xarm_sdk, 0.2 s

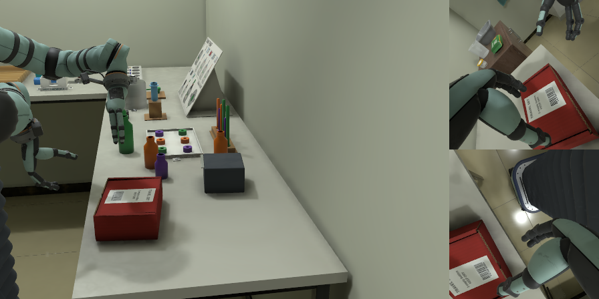R 336 8 940, 72 43 -54, -57 -6 -82, 69, tips 12 -2 105, 18 80 106, 4 80 106. L 434 159 977, 0 0 -100, -23 97 0, 70, tips 13 2 105, 18 -80 106, 3 -81 105. Base. Camera 651 -1087 1383, 4 94 -34, 100 -4 0
right.set_servo_cartesian([336.0, 7.8, 939.9, -123.3, 11.7, -66.9])
right.set_gripper_position(733)
right.move_thumb(12.3, -2.0, 104.8)
right.move_index(18.1, 79.9, 105.6)
right.move_middle(3.5, 80.1, 105.6)
left.set_servo_cartesian([433.9, 158.6, 976.8, 179.9, 0.0, -166.9])
left.set_gripper_position(735)
left.move_thumb(12.6, 1.9, 104.6)
left.move_index(18.1, -80.3, 105.5)
left.move_middle(3.1, -80.6, 105.3)
base.move(0.0, 0.0, 0.0)

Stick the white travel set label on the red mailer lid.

finish()
